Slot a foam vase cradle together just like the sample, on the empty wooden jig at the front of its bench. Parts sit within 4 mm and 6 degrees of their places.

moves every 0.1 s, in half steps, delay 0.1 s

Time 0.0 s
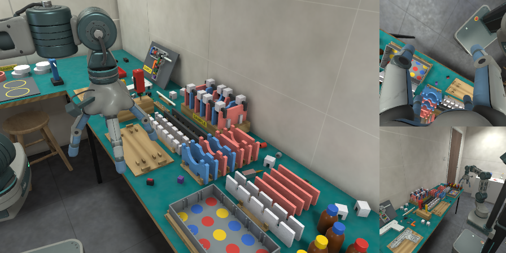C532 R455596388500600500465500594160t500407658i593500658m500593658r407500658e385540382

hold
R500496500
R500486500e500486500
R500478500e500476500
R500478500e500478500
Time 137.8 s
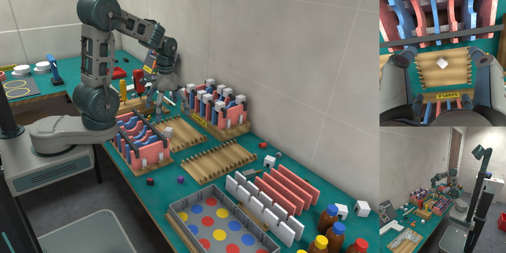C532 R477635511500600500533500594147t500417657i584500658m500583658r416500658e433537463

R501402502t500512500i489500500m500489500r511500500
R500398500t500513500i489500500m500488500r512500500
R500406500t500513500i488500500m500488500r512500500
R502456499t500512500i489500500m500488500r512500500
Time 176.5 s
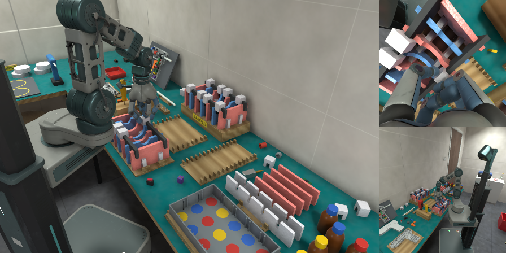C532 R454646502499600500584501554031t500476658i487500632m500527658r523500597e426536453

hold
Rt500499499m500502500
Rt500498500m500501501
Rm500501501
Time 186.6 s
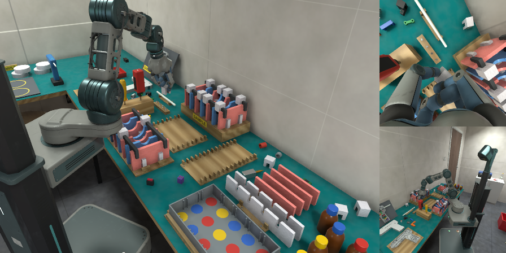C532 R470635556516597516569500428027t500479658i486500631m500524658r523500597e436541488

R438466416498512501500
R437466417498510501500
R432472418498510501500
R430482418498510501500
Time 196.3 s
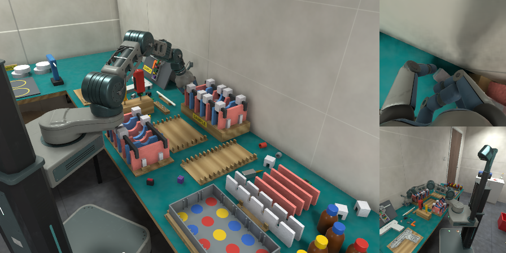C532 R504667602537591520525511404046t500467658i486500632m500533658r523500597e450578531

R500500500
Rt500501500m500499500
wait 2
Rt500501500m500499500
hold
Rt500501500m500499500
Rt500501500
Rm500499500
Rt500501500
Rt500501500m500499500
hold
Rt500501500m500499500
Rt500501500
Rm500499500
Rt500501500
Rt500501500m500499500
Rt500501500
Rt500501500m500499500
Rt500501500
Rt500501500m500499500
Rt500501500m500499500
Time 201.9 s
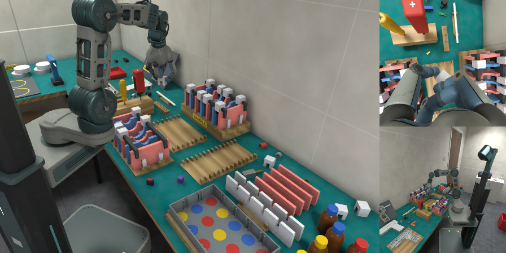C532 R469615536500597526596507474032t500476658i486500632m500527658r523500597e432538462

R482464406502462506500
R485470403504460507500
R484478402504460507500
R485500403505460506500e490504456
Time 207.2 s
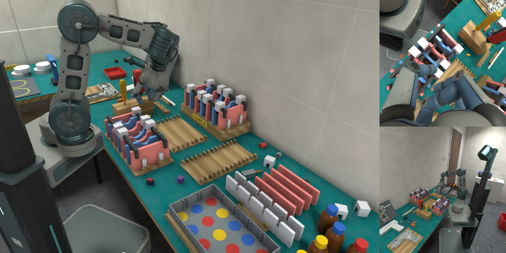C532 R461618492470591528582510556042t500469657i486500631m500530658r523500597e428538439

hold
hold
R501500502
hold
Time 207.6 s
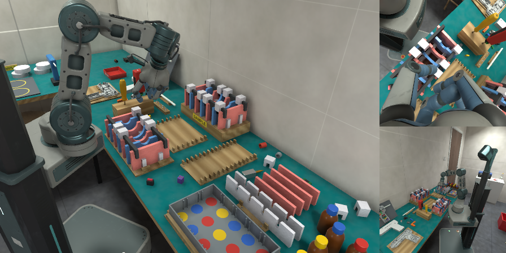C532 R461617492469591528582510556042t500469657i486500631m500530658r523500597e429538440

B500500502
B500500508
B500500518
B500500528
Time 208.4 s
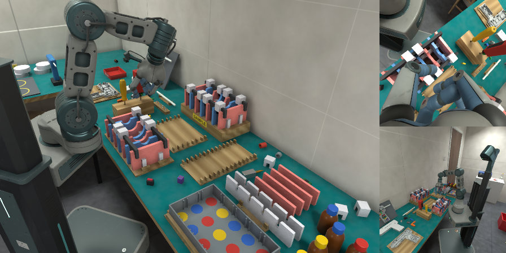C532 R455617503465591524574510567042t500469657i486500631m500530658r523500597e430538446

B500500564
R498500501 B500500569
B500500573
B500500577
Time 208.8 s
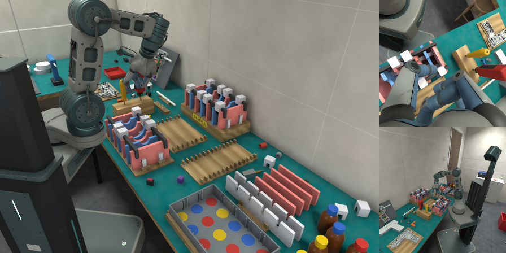C532 R443617517461591517559510580042t500469657i486500631m500530658r523500597e430538456

B500500579
B500500580
B500500580
B500500579
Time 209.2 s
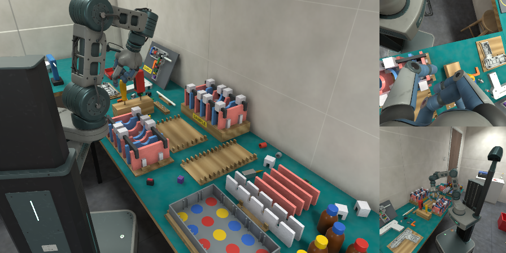C532 R425617531458591507538511592042t500469657i486500631m500530658r523500597e428538468

B500500577
B500500573
B500500568
B500500563
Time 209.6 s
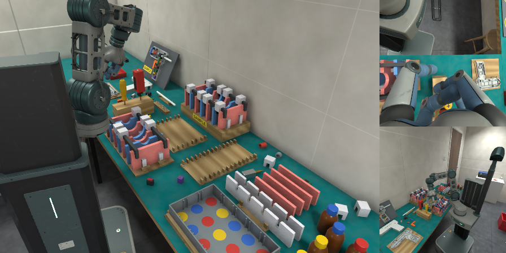C532 R405617539458591497515511598042t500469657i486500631m500530658r523500597e423538479

B500500557
B500500550
B500500542
B500500534
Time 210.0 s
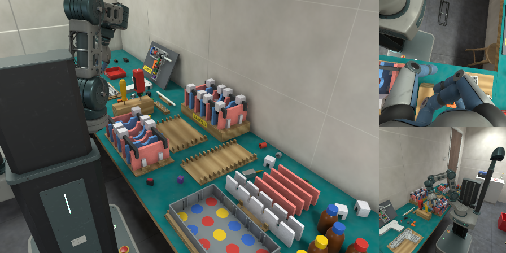C532 R390617543459591490498511599042t500469657i486500631m500530658r523500597e417538487

B500500525
R503500500 B500500516
B500500507
hold
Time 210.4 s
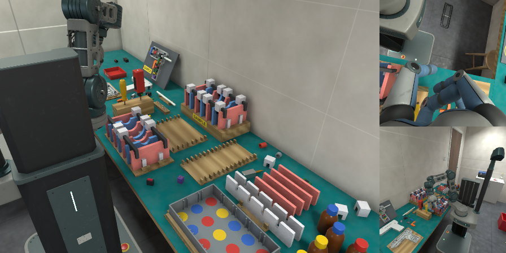C532 R384617543460591487491510599042t500469657i486500631m500530658r523500597e415538490

hold
B499500500
B493500500
B485500500
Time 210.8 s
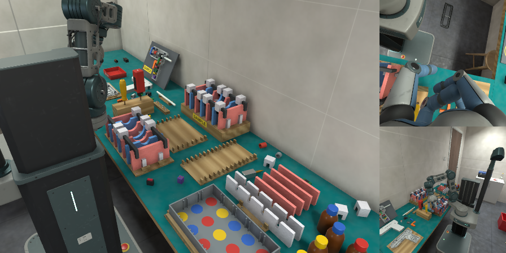C532 R384618543460591487491511599042t500469657i486500631m500530658r523500597e415538490

B476500499
B467500498
B459500498
B452500498
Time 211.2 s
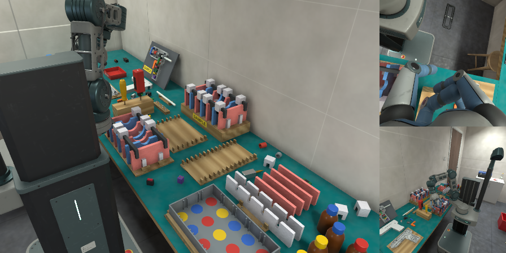C532 R393617531460591487492511599042t500469657i486500631m500530658r523500597e423538477

B446500498
B441500497
B438500497
B435500497
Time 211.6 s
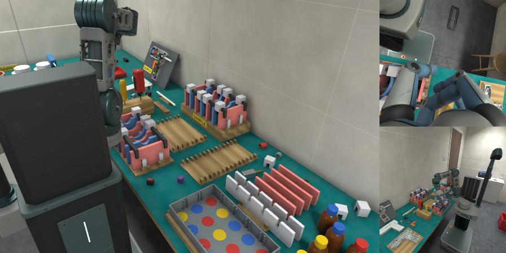C532 R408617509460591487492511599042t500469657i486500631m500530658r523500597e438538456

B432500497
B432500497
B433500498
B435500498
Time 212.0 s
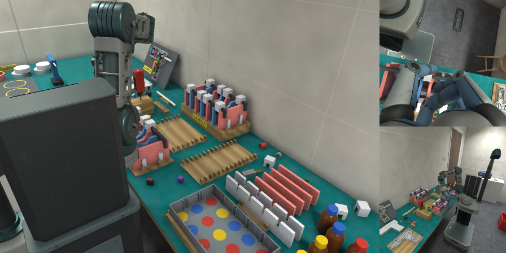C532 R424617487460591488493510599042t500469657i486500631m500530658r523500597e451538437

B438500498
B442500497
B447500498
B453500498
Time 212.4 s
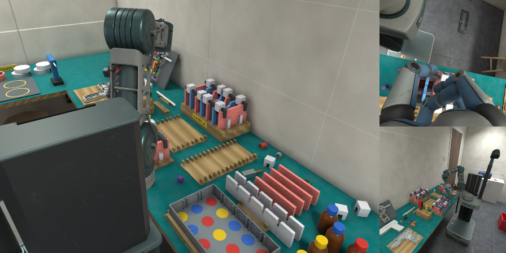C532 R441617462460591488494510599042t500469657i486500631m500530658r523500597e470538408

B461500499
B469500499
B477500499
B485500499
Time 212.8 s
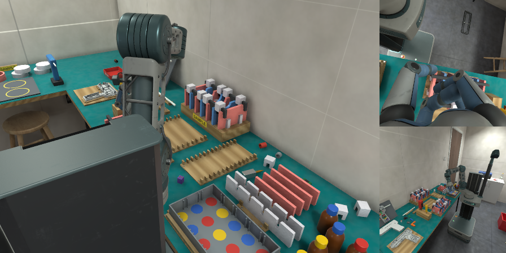C532 R448617451460591488494510599042t500469657i486500631m500530658r523500597e476538398

hold
hold
hold
hold
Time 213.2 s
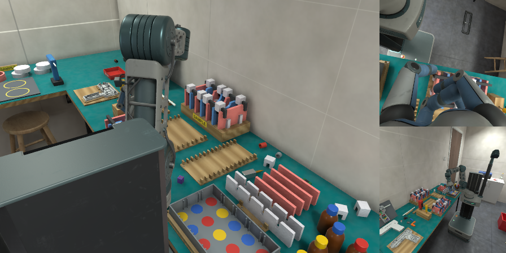C532 R450618449460591488494510599042t500469657i486500631m500530658r523500597e479538395

hold
hold
B500500499
B500500495
B500500487
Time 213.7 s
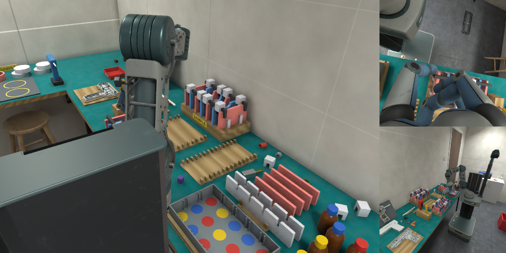C532 R450617449460591488494510599042t500469657i486500631m500530658r523500597e479538395

B500500477
B499500467
B499500459
R502500499 B499500452
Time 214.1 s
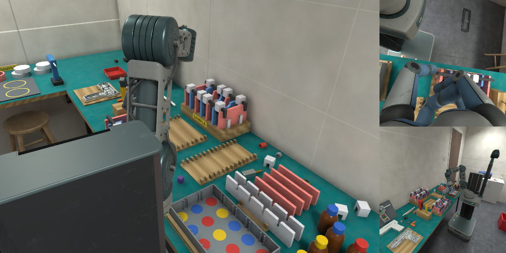C532 R456617448459591491500511599042t500469657i486500631m500530658r523500597e481538392

B499500445
B499500438
B499500433
B498500429
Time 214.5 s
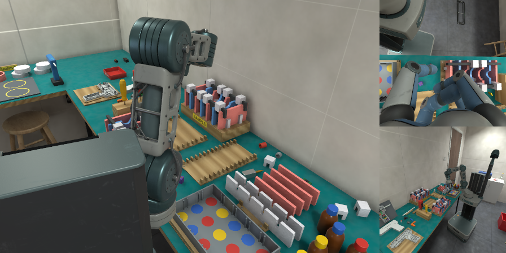C532 R471617444458591498517510598042t500469657i486500631m500530658r523500597e486538385

B498500425
R502500499 B499500422
B499500420
B498500420
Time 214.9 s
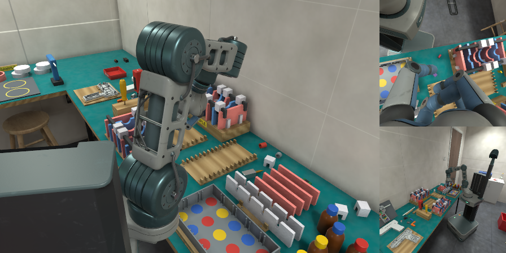C532 R490618434458591507539510592042t500469657i486500631m500530658r523500597e491538373

B498500421
B498500423
B499500426
B499500430
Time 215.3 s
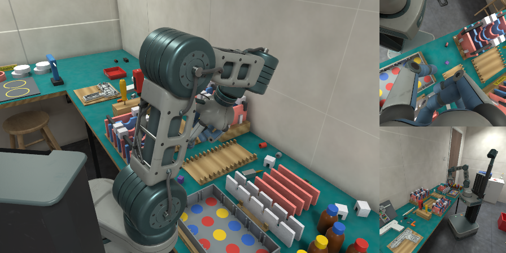C532 R509618418462591518562511578042t500469657i486500631m500530658r523500597e494538357

B499500435
B498500441
B499500447
B499500455
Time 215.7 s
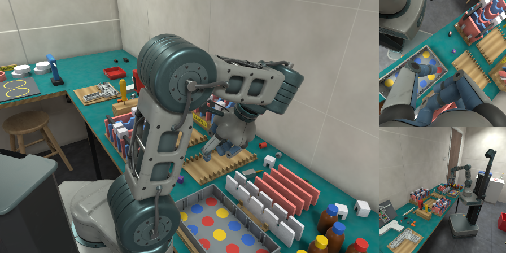C532 R519618405466591525575510566042t500469657i486500631m500530658r523500597e494538349

R500500503 B499500464
B499500473
B500500481
B500500490
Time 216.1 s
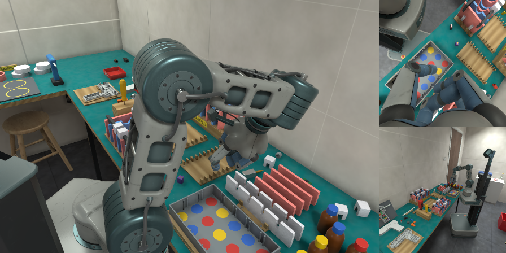C532 R524618395469591529582510556042t500469657i486500631m500530658r523500597e492538343

R498500501
hold
hold
hold
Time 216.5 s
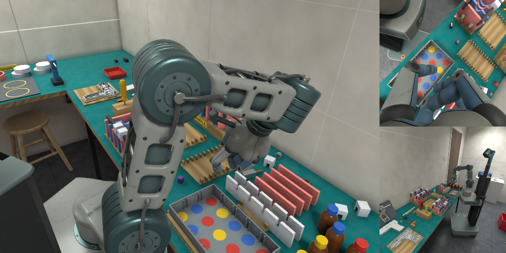C532 R525618394469591529583510555042t500469657i486500631m500530658r523500597e492538342

hold
Rt500498500m500502500
hold
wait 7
R534502503502492493500
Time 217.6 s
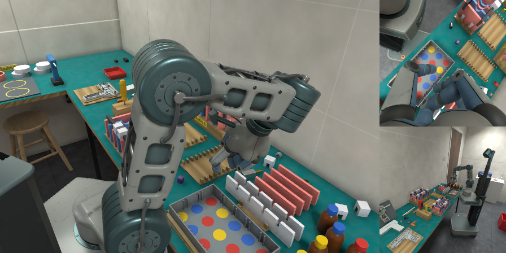C532 R525618394469591529583510555046t500468657i486500631m500532658r523500597e492538342

R568506506501484486500
R589518510500478482500
R595530512501476479500
R600534511501476479500
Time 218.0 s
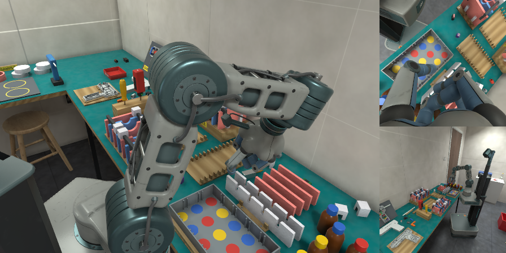C532 R539620395475593526576502565046t500468657i486500631m500532658r523500597e502541346

R603536511499476477500
R603536511499474477500
R600536511499474477500e548536520
R601536512498474476500e549544522
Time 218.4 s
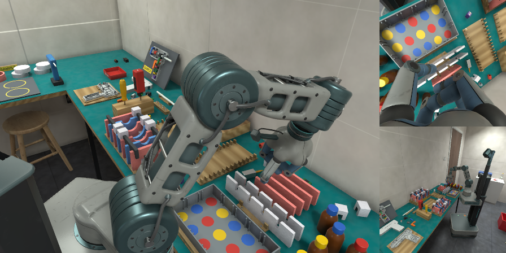C532 R558627397483596523564493577046t500468657i486500631m500532658r523500597e511546350

R603536511497476477500e547542526
R601534512497474477500e550542529
R603536511495474478500
R603536511495474478500
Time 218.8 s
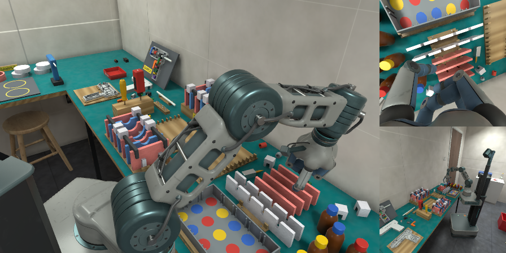C532 R580635399493598519546486587046t500468657i486500631m500532658r523500597e523555356

R603536511495474478500
R603536511493474479500
R603536511492474478500
R602536514492474478500
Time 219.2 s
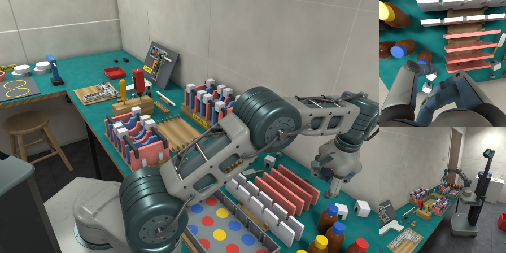C532 R601643401503599515526485595046t500468657i486500631m500532658r523500597e535566363

R601536512491474479500
R603538511489474480500
R600540511489476480500
R577542509492480484500e534568542
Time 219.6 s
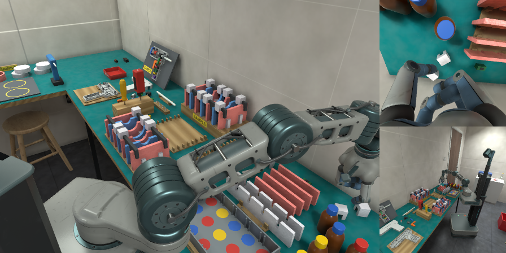C532 R623650404514598511505488599046t500468657i486500631m500532658r523500597e547580372

R550542508494486487500e521556529
R525528502
R511514501
hold
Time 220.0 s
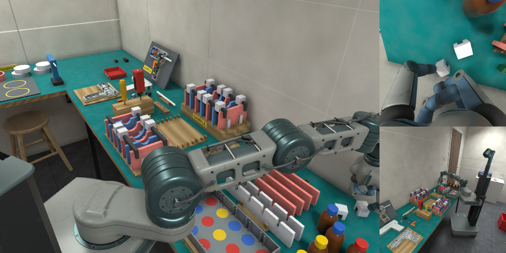C532 R635659405520598508494493600046t500468657i486500631m500532658r523500597e552592379

hold
hold
hold
R502514499i498500498r501500500
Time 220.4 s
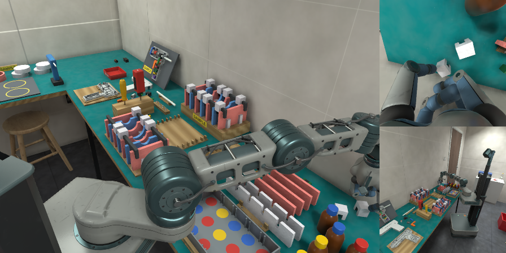C532 R635659405521597508494493600046t500468657i486500631m500532658r523500597e552592379

R503530497500498500500
R503538497
R502532499
R500520500
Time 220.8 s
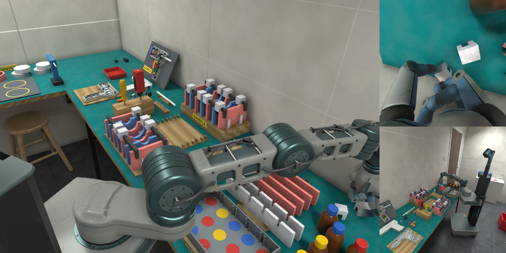C532 R636665404521597509493493599046t500468657i486500631m500532658r523500597e553594379

R500510500i498500499
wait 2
Ri498500498
R500500500
Rt500501501m500499501
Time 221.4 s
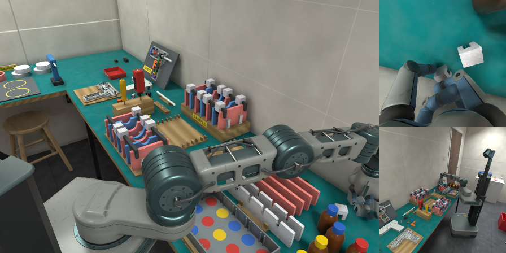C532 R636667404521597508493493599046t500468657i486500632m500532658r523500597e553596379

Rm500499500
hold
Rt500501500m500499500
Rt500501500m500499500
hold
Rt500501500m500499500
Rt500501500m500499500
hold
Rt500501500m500499500
Rt500501500
Rt500501500m500499500
Rt500501500m500499500
Rt500501500
Rt500501500m500499500
Rt500501500m500499500
Rt500501500
Rt500501500m500499500
Rt500501500m500499500
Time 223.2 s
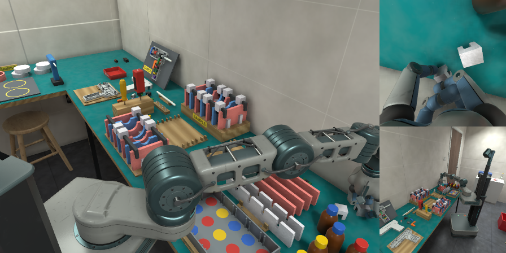C532 R636667404521597508493493599037t500472658i486500632m500528658r523500597e553596379

Rt500501500
Rt500501500m500499500
Rt500501500m500499500
Rt500501500
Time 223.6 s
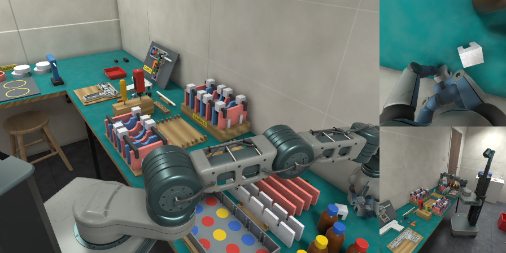C532 R636667404521597508493493599035t500473658i486500632m500527658r523500597e553596379

Rt500501500m500499500
R500496500t500501500
R500474500t500501500
R496446501500502500500
R479424509498506501500t500501500e483456498
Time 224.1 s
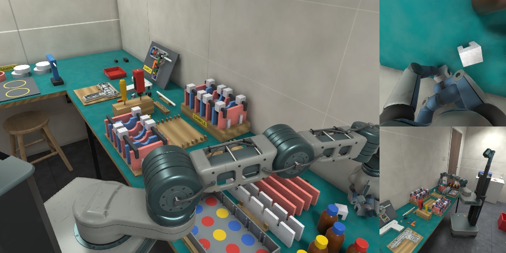C532 R636665404521597509493493599034t500474658i486500632m500527658r523500597e553595379

R458416519498510501500e469442497
R433430529500514503500t500501500m500499500e450434492
R413450536500516503500e438434494
R402468542500514503500t500501500e432442496
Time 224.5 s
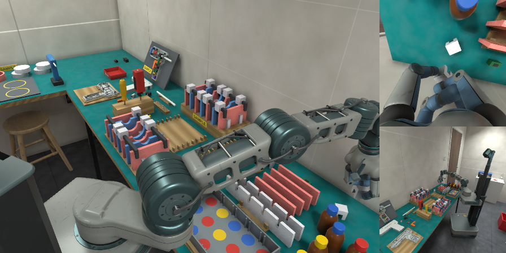C532 R628649408521598507500493600033t500474658i486500632m500527658r523500597e547583378

R399480544498514501500e429450502
R396488544500514503500t500501500e432460502
R398492546500514503500m500499500
R398494546500514503500
